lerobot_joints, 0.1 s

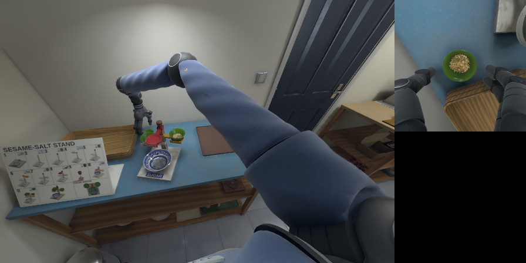R joints 101 -3 -129 50 -65 33 3, 995 43 86, 0 0 -100, -81 59 0, 111, tips 0 -67 176, 15 66 178, -15 66 178. Torso joints 728. Base. Head -22 40. Camera 139 -33 703, 71 -28 -65, -37 -93 0
{"j1.pos": 100.9, "j2.pos": -2.8, "j3.pos": -128.7, "j4.pos": 50.0, "j5.pos": -64.8, "j6.pos": 32.6, "j7.pos": 2.5, "grip.pos": 73, "thumb_x.pos": 0.0, "thumb_y.pos": -67.3, "thumb_z.pos": 176.4, "index_x.pos": 15.2, "index_y.pos": 66.1, "index_z.pos": 178.1, "middle_x.pos": -15.2, "middle_y.pos": 65.9, "middle_z.pos": 178.0, "t1.pos": 727.7, "forward.pos": 0.0, "left.pos": 0.0, "turn_left.pos": 0.0, "pan.pos": -21.6, "tilt.pos": 39.8}

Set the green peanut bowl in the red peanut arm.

{"j1.pos": 99.9, "j2.pos": -2.6, "j3.pos": -127.5, "j4.pos": 49.7, "j5.pos": -65.5, "j6.pos": 30.2, "j7.pos": 1.9, "grip.pos": 73, "thumb_x.pos": 0.0, "thumb_y.pos": -68.1, "thumb_z.pos": 176.5, "index_x.pos": 15.2, "index_y.pos": 66.1, "index_z.pos": 178.2, "middle_x.pos": -15.2, "middle_y.pos": 65.7, "middle_z.pos": 178.0, "t1.pos": 726.9, "forward.pos": 0.0, "left.pos": 0.0, "turn_left.pos": 0.0, "pan.pos": -21.6, "tilt.pos": 39.9}
